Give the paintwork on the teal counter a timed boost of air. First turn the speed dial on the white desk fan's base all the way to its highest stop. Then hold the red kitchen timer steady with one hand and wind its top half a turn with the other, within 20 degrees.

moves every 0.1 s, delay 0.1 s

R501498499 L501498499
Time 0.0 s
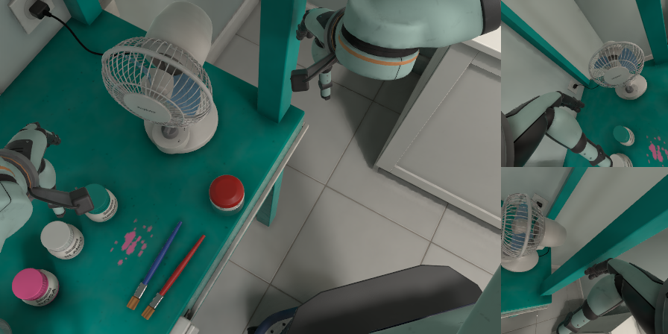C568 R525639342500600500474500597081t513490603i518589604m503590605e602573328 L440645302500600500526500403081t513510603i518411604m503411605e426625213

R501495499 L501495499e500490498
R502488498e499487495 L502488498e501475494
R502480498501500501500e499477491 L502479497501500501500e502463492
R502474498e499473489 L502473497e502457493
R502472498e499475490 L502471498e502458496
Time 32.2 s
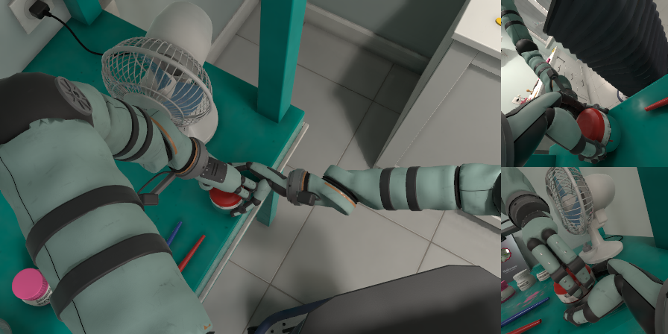C568 R493709317417532454452500588056t513506605i518574606m504575605e599656300 L493700317503599511402501519055t513495605i518428605m503428605e459591291

Rt500519498i500488500m500491499
Rt500516498i499489500m500493499 Lt500474497m501509498
Rt500513499i499492500m500494499
Rt500510499i499493500m500495499
Rt499508500i500494500m500495500
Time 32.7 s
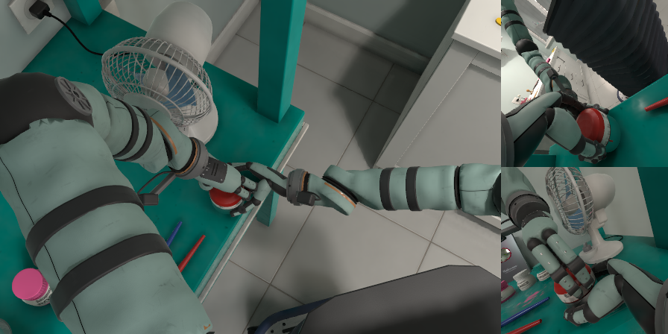C568 R493709317417532454452500588055t513507604i518574605m504576605e599656300 L493700317503599511402501519055t512495605i518428605m503428605e459591291

Ri500495500
Rt499508500
Rt500509499i499493500m500494499
Rt500513499i499491500m500493499
Rt500514499i499490500
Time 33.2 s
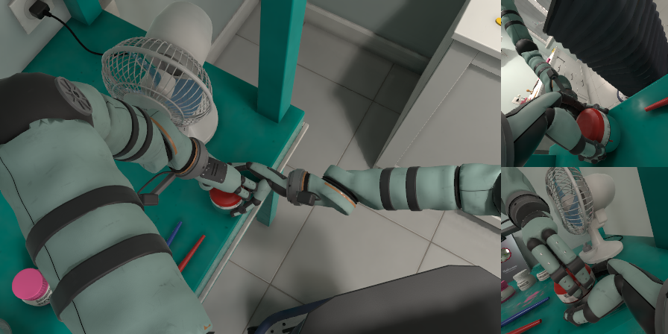C568 R493709317417532454452500588056t513507604i518575605m504576605e599656300 L493700317503599511402501519055t512495605i518428605m503428605e459591291

Rt500512499i500491500
Rt500511499i500493500
Rt500510500m500494500
Rt500509500i499494500m500495500
Rt499508500
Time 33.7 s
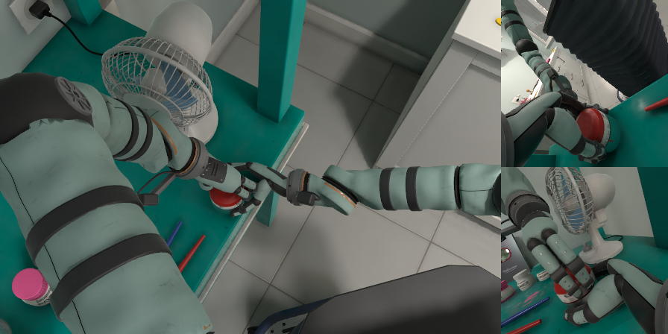C568 R493709317417532454452500588056t513507604i518574605m504575605e599656300 L493700317503599511402501519055t512495605i518428605m503428605e459591291

hold
Rt500511499i500492500m500493499
Rt500513499i500491500
hold
Rt500511499i499492500
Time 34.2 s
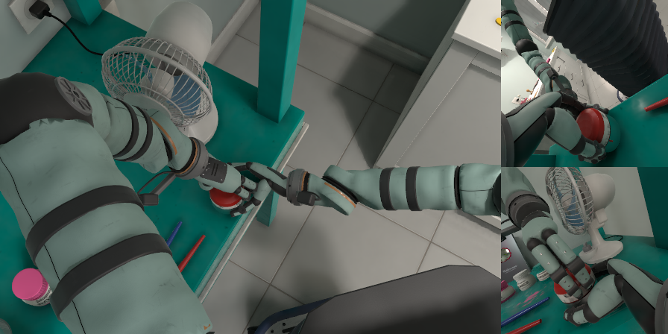C568 R493709317417532454452500588055t513507604i518574605m504575605e599656301 L493700317503599511402501519055t512495605i518428605m503428605e459591291

Ri499493500
Rt500506500i500496500m500496500 Lt501485499i499511499m501506499
Rt500501500i500499500m500499500 Lt500497500i500502500m500501500
Rt500499500i500501500m500501500 Lt500501500i500499500m500499500
Rt500499500i500501500m500502500 Lt500502500i500499500m500499500
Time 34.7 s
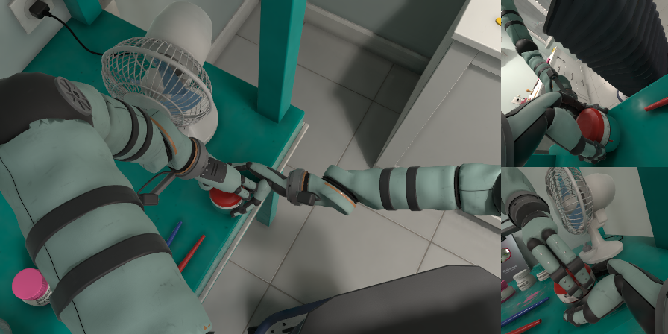C568 R493709317417532454452500588057t513506604i518575605m504576605e599656300 L492700317503599511402501519057t512496605i518426605m503426605e459591291

Rt500498500i500502500m500502500 Lt500502500i500499500m500499500
Rt500497500i500502500m500503500 Lt500502500i500498500m500498500
Rt500491500i500507500m500507500 Lt500508500i500490500m500490500
Rt500489500i500509500m500509500 Lt501509499m500488499
Ri500506500m500505500 Lt501506499i500494500m500492499
